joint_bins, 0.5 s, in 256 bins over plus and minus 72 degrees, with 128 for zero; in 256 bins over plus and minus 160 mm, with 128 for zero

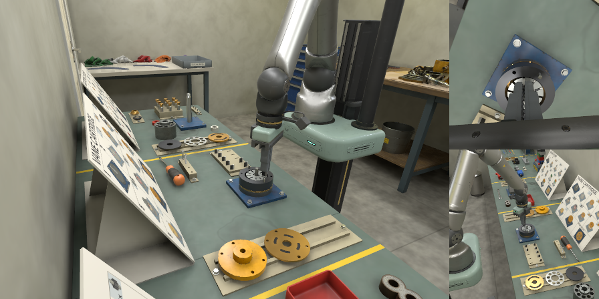R joints -37 28 -6 118 5 34 82, 415 237 86, 0 0 -100, 82 58 0, 2. Torso joints 516. Base. Camera 816 794 447, -40 -81 -42, -90 44 2

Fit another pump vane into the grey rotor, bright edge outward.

128 129 128 128 128 126 128 0 128 128 128 128
